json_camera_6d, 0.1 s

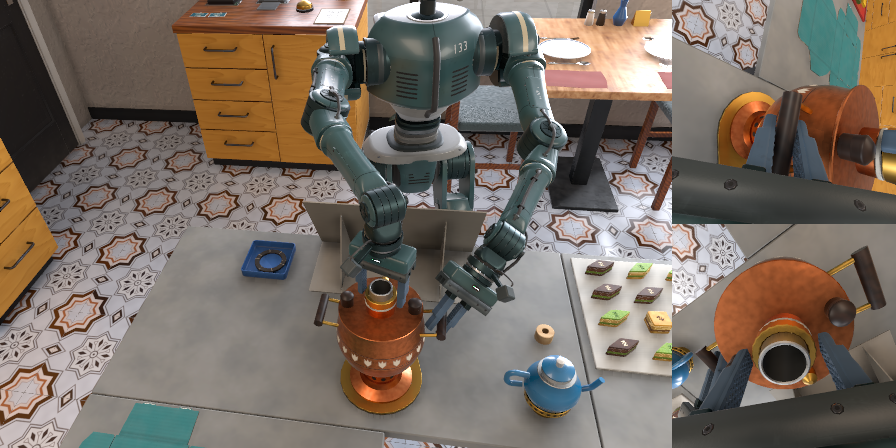R 86 130 1000, 4 76 65, -88 -28 39, 70. L 195 199 1029, -59 80 11, -79 -55 -27, 18. Base. Camera 1024, -5 -76 -64
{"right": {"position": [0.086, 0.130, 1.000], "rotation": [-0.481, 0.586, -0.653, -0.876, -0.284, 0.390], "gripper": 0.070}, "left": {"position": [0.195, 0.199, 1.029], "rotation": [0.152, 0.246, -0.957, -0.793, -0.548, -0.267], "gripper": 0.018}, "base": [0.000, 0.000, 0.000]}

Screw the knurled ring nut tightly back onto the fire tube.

{"right": {"position": [0.085, 0.130, 0.999], "rotation": [0.039, 0.648, -0.760, -0.998, 0.061, 0.001], "gripper": 0.070}, "left": {"position": [0.196, 0.201, 1.031], "rotation": [0.146, 0.245, -0.958, -0.794, -0.549, -0.261], "gripper": 0.000}, "base": [0.000, 0.000, 0.000]}
